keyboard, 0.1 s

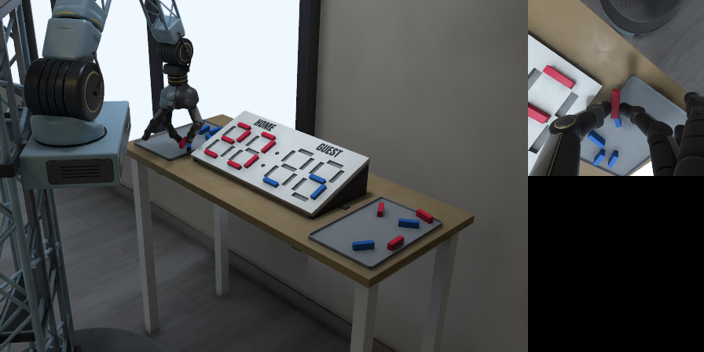R -246 753 1874, 4 100 3, -97 3 22, 10, tips 0 -19 176, 30 114 165, 0 14 178, -30 115 165. Base. Camera 822, 0 43 90, 100 -1 0

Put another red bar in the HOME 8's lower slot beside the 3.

> d14 r5 s10 i2 e4 l1 x10 index 0 -3 1 ring 0 1 -1
